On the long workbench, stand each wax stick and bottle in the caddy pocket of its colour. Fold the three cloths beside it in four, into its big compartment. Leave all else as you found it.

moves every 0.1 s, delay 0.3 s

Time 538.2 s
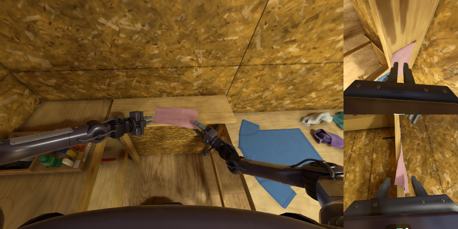C551 R533660359433502574499400501047e605598270 L474647360554557562501426567013e383572275 E500552

R500495499
R500492499
R500491498
R501492497
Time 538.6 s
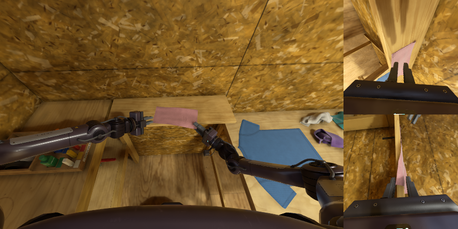C551 R533660359433502574499400501026e605598270 L474647360554557562501426567013e383572275 E500552

R501493497
R499494498e501496504
R500496500
R500497501
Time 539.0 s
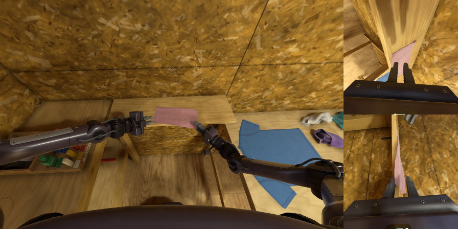C551 R533657359433502574499400501026e607595270 L474647360554557562501426567013e383572275 E500552

hold
hold
R500499499500500500474
hold
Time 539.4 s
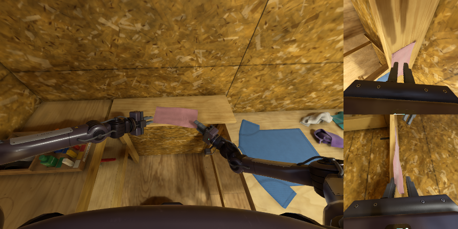C551 R533655359433502574499400501026e608594271 L474647360554557562501426567013e383572275 E500552

hold
hold
hold
hold
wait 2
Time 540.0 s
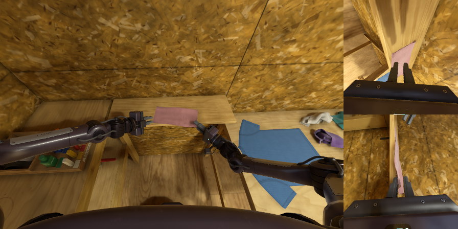C551 R533655359433502574499400501007e608594271 L474647360554557562501426567013e383572275 E500552

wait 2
R500498499500500499500
R500496499500500496500 L500499498
R499493500499500493500 L499498498
R499490500499500490500 L498497497500499500500
R499488500498499486500 L498497497499499499500
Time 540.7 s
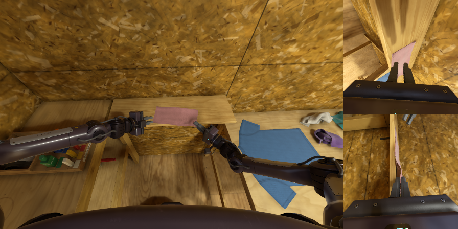C551 R533655359433502574498400501002e608594271 L474647360554557562501426567013e383572275 E500552

R499485500498499483500 L498496497499499498500
R499484500498500482500 L498495497499498498500
R499484500498500482500 L497495496498498498500
R499483499498499482500 L496495496498498498500
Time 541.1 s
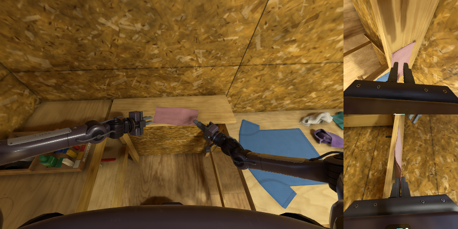C551 R532651360434514574483402503002e614585271 L473647359554557562500427568013e383571274 E500552

R498482500498498482500 L496494496498498498500
R497481500499498482500 L496493495498498498500
R496481500499497482500 L495492494497498497527
R495480500499495483500e500480509 L495492494497498497500
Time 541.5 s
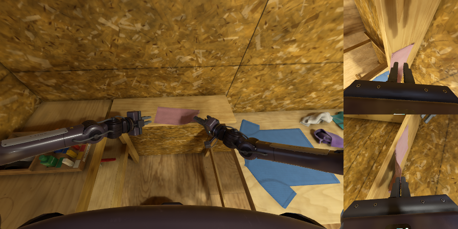C551 R532644360440534573456410506002e620574271 L472645358554557562496428570013e381570272 E500552

R495479500500494483500 L495491494497497497500
R494479499500494483500 L495490494497497497500
R493479499500494483500 L495489494496498496500
R494479499500494483500 L494488493496498495500
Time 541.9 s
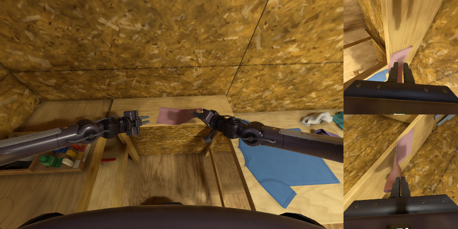C551 R530636361448550569433425504002e621565272 L470642356554558561491432572018e379568269 E500552

R494479499500493483500 L494487493495498495500
R495479499500491484500 L494486493495498495500
R495479498500490486500 L495485493495498495500
R495480497501488487500 L495484493494499495500
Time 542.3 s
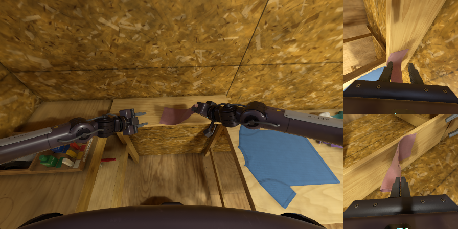C551 R528627361457562565416445496002e620558277 L467637354555558560484437576040e377566265 E500552

R495480497501487488500 L496482493493499494500
R495480498501486489500 L496481492493499494500
R494481497501485490500 L497481492493499494500
R495481497501485490500e492484508 L498481493493499494500
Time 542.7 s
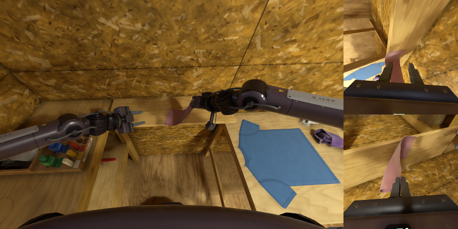C551 R526618360462571559408466482002e617551282 L465631351558558557477445580040e375562261 E500552

R495480497501485490500e491482508 L498481493492500494500
R495481497501485490500 L499481494493500494500
R496483496502485490500 L500482494493499494500
R496484496502484492500 L501483495493499495500
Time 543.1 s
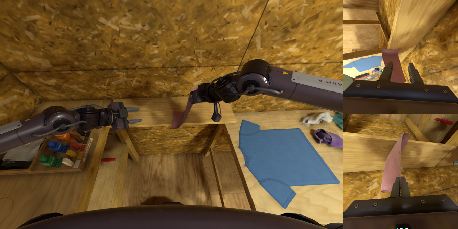C551 R523609360461576552410481461002e614545285 L463623348563559551471457585040e373559257 E500552

R497487496501484494500 L502484495493500496500
R498490496500483495500 L502485495493500496500
R499492496500482497500 L502486496494499496500
R499493495500482498500 L502488496494499497500
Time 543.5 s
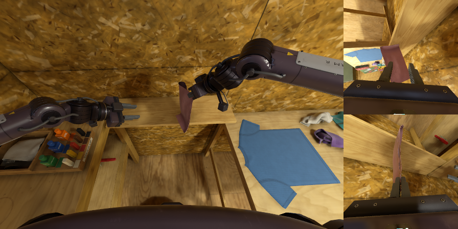C551 R521601359461581544420495440002e611538288 L463614346567558545466470589040e372556255 E500552

R499494494500482498500 L503488496495500497500
R499494494500482497500 L503489496495500497500
R499494494500482497500 L502490496495500497500
R499494495500482498500 L502490497496500497500
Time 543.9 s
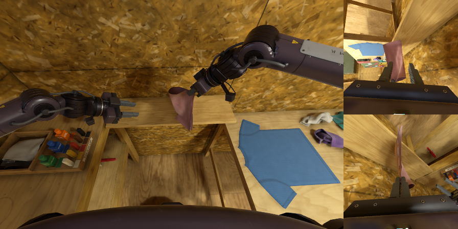C551 R520598357456583533439499421002e610536288 L463609344570559540464481591040e372555254 E500552

R499494495499482498500e489490507 L502491497496499498500
R500494494499482498500 L503493497496499498500
R500494494500482498500 L503493497497500498500
R500495494500482498500 L502494497497500499500
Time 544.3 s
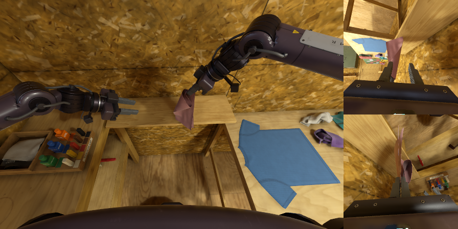C551 R519595355451585520464501407002e608534289 L464604344573558536463489592040e372555255 E500552

R500494494500482497500 L502494497497500499500
R501494494500483497500 L502495497498500499500
R501494495500483498500 L502496498498500499500
R501495495500485498500 L502497498
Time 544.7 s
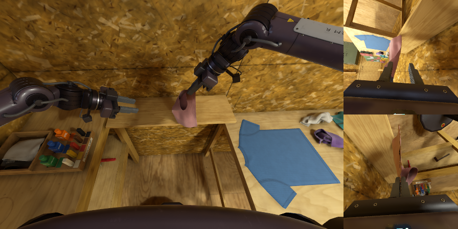C551 R519593353451587505491501400002e603530292 L465601343574558533462496592040e372554255 E500552

R501496496500488498500 L502497498499500499500
R501497496500492499500
R501498497500495500500 L501498498
hold
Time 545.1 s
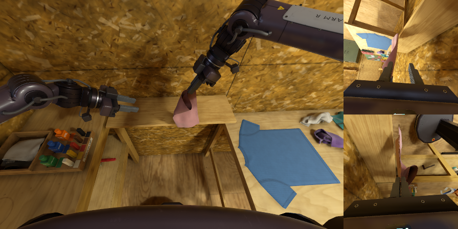C552 R519591352454589493516501401002e597525294 L466600342575558531462499593040e372554256 E500552

hold
hold
hold
hold
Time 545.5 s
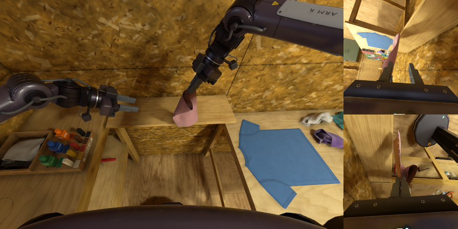C552 R519590351456589489525501403002e595523295 L466599342576557531462500593040e372554255 E500552

R502500498
hold
hold
hold
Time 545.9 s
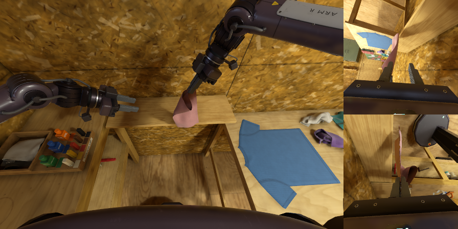C552 R519590351456589489525500403002e595523295 L466599342576558531462500593040e372554255 E500552

hold
hold
hold
hold
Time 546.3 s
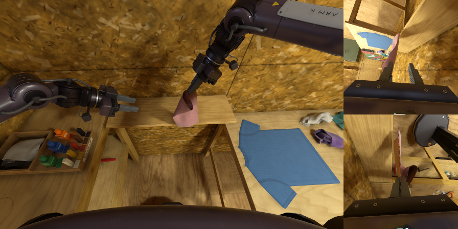C552 R519590351456589489525500403002e595523295 L466599342576558531462500593040e372554256 E500552

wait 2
R501499499500502500500 L503499498501499500520
R501499499500505500500 L506499498
R502499499500507500500 L509499498502499501500
R502499500500508500500 L511498499503498501500
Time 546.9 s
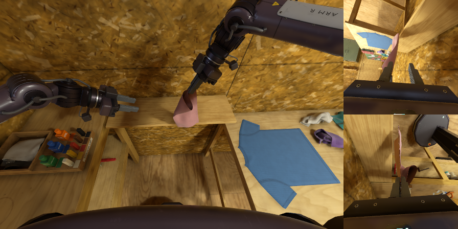C552 R519590351456589489524500403002e595523295 L466599342576557531462500592040e372554255 E500552

R502499500500509500500 L513498498504498501500
R501499500500510500500 L514498498504498501500
R501499500500512500500 L515498498505497500500
R501499501500513500500 L516498498505497500500
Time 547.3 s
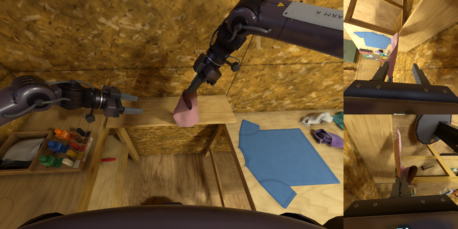C552 R519590352455589494513500401002e597524294 L470599342574557535460496591060e373554256 E500552

R501499501501514500500 L516498497505497501500e503499510
R501499501500514500500 L517497498505497501500
R502499501500514501500 L518497498506497501500
R501499501500515500500 L518498498506497501500
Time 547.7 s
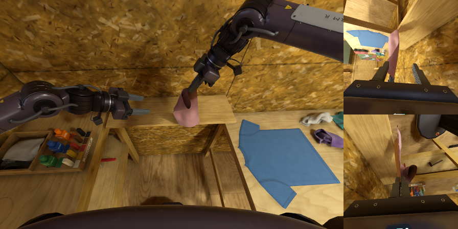C551 R519590353455589503494500400002e600526293 L476599342572555542456489589060e373555258 E500552

R501499501500515500500 L518498498505497501500
R501499501500515500500 L518498497505497501500
R501499501500515500500 L517498498506496501500
R501498501501515500500e500498499 L517498498506497501500
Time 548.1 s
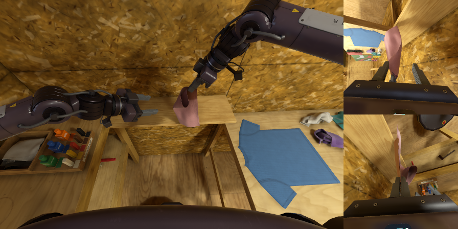C551 R519590354456589513472500404002e603528291 L484598341569552550452481586060e374556262 E500552

R501498501501514500500 L516497498505497501500
R501499500500513500500 L516498498505497501500
R501499500500512500500 L515498498505498500500
R500499501500511500500 L513498498504498500500
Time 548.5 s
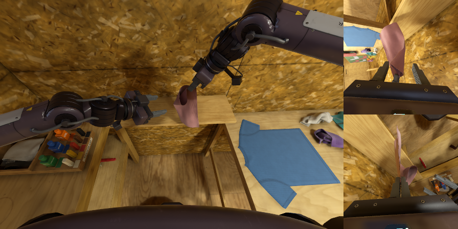C551 R520589355461589523451501413002e604528290 L491597341566549558448473581060e377558267 E500552

R500499501500510500500 L511499498503498501500
R501500500500509500500 L510499498503498501500
R501499499500507500500 L509498498503498500500
R500499499500505500500 L507498498502499500500
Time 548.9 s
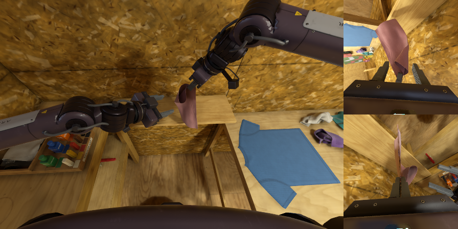C551 R520589356465589529436500423002e604528290 L497596341563545563446468578060e380560273 E500552

L504499498
R500499498500501500500
hold
hold
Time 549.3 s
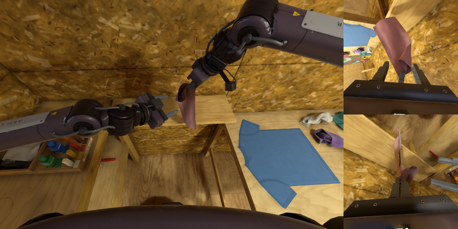C551 R520589356468589533429500430002e603528291 L501596340561544566444465575060e382562277 E500552

hold
hold
hold
hold
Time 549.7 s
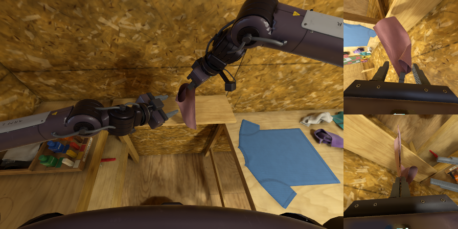C551 R520589356468589533428500430002e603528291 L501596340561544566444465575060e383562277 E500552

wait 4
L501499499501499500500
L501500500502498500500
L502501500502498500500
L503501501502497500500
L504502503503495499500
L504503504505493499500
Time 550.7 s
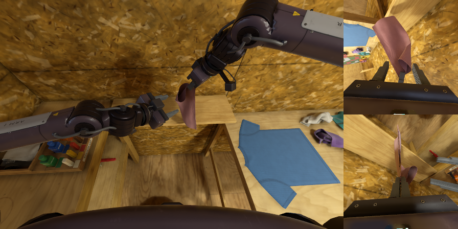C551 R520589356468589533428500430002e603528291 L501596341560543567443464574060e383563277 E500552

L505503504506492500500
L506503505506492499500
L507504507506491499500
L507505509507490499500
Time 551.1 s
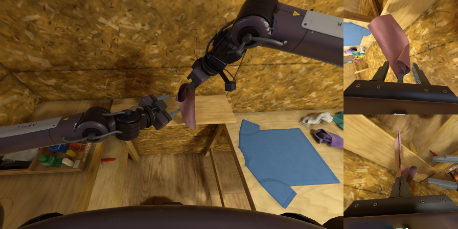C551 R520589356468589533428500430002e603528291 L502597342556539574438461568060e385566280 E500552

L507506511506491499500
L507505512505493500500
L507503512504495500500
L506503511503496499500
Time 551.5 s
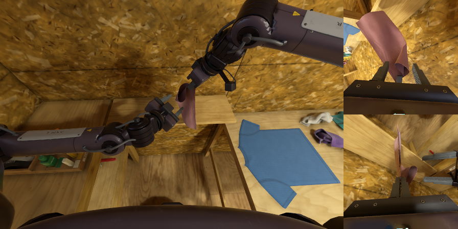C551 R520589356468589533428500430002e603528291 L505600346545531584429456555060e393573286 E500552

L505503509502497499500
L504501507
L502501504501499500500
L500501501
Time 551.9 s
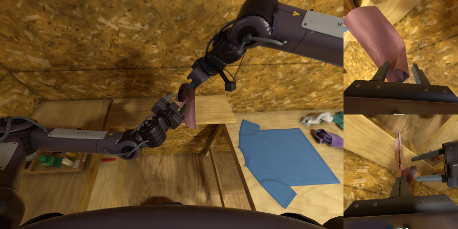C552 R520589356468589533428500430002e603528291 L508602352538526589425453546060e402576293 E500552

L500500500
hold
hold
hold
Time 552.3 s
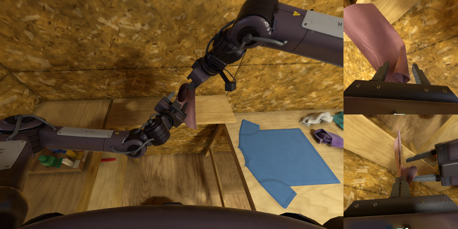C552 R520589356468589533428500430002e603528291 L509603355536525590424453544060e404576294 E500552

hold
hold
L500499497
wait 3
L499500498500500500460
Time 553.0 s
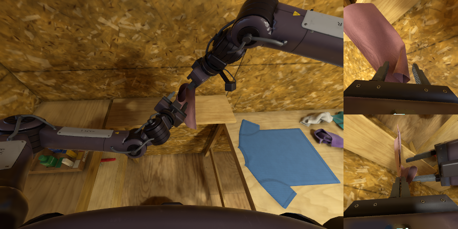C552 R520589356468589533428500430002e603528291 L510603355536525590424453544060e404576294 E500552

L499500498500500500460
L500500498500500500460
hold
L500499498500500500460
L500499498500500500466
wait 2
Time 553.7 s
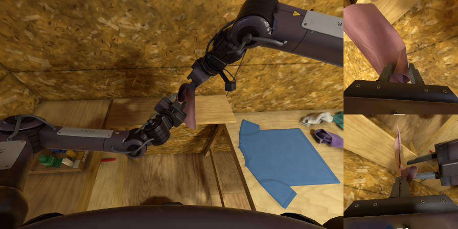C552 R520589356468589533428500430002e603528291 L510603355536525590424453544034e404576294 E500552

hold
hold
hold
hold
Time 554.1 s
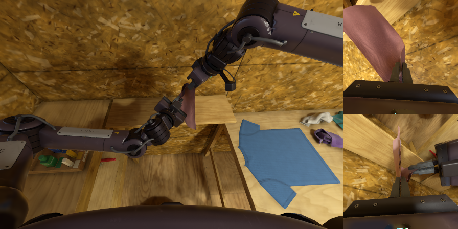C552 R520589356468589533428500430002e603528291 L510603355536525590424453544002e404576294 E500552

hold
hold
hold
hold
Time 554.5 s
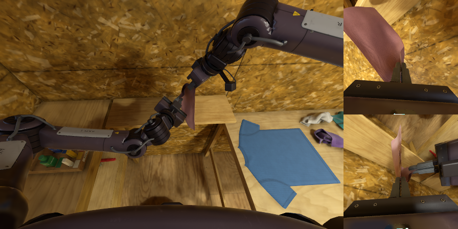C552 R520589356468589533428500430002e603528291 L510603355536525590424453544002e404576294 E500552

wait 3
R499500498501497501500 L498499498499502501500e493497496
R499501497502494501500 L497498497498505502500
R499502496503493501500 L496497495496508502500
R498502495504491502500 L494498494495509503500
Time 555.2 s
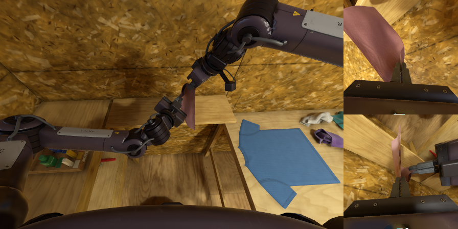C552 R520589356468589533429500430002e603528291 L510603355537526589424453545002e404576294 E500552

R498503494505489502500 L493497494495510503500
R499503495505489502500 L494497495494511504500
R498503495505488502500 L494497494493512505500
R498503494505487503500 L492498494492512505500
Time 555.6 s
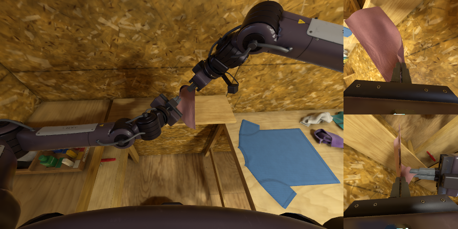C552 R519590355462586533439502421002e606530289 L508602353546532583432453556002e396575289 E500552

R499504494506486503500 L492498494492513505500
R499504494506485502500 L492497494493514506500
R498504494506485502500 L492496494493513506500
R498503494506486503500 L492496494492513505500
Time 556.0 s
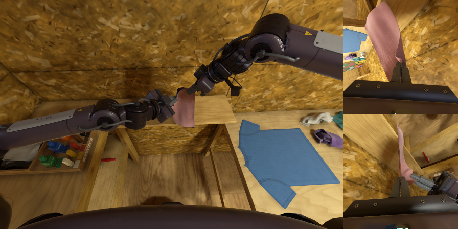C552 R519592353452582531455507411002e611533286 L505601352557543570446456572002e390569284 E500552

R498504494506486503500 L493497494492513505500
R498504494505486503500e503502497 L493496494493513505500
R498503494505487502500 L493496494493512504500
R499502495505488502500 L493496495494511504500
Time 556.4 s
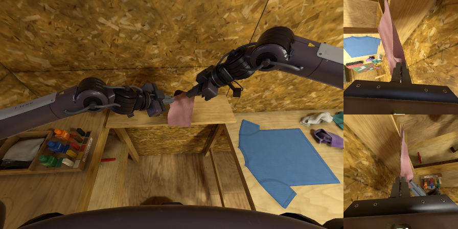C551 R518594351443578527475515404002e614537283 L501599350566555551465461586002e387562283 E500552

R499503495504490502500 L494497495495510504500
R499503496504491502500 L495497495495509503500
R500502496504492501500 L495497496496508503500
R501502496503494500500 L495498497496506503500
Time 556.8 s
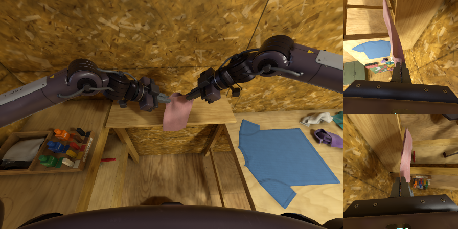C552 R517596349435574520494521403002e616538281 L498598348569564533484469594002e387558284 E500552

R502501498501497500500
R502500499
hold
hold
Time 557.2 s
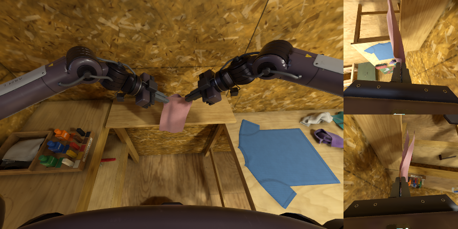C552 R516597347432571516504527404002e616539280 L497597346569569522495474597002e389555286 E500552

hold
hold
L498499499
hold
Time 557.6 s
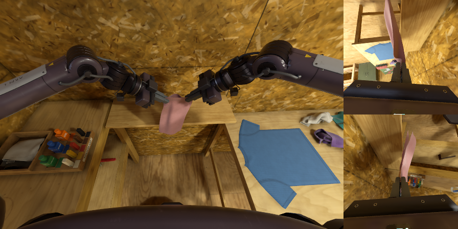C552 R516597347431571516505526404002e617539281 L497597346569569521495475597002e389555286 E500552

hold
hold
hold
hold
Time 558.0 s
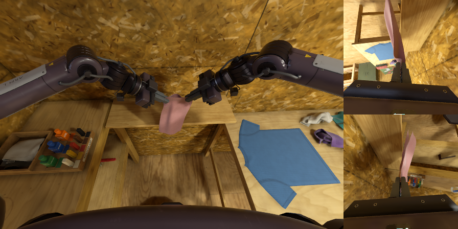C552 R516597347431571516505526404002e616539281 L497597346569569521495475597002e389555286 E500552

hold
hold
hold
R502501499 L498500499501500500500
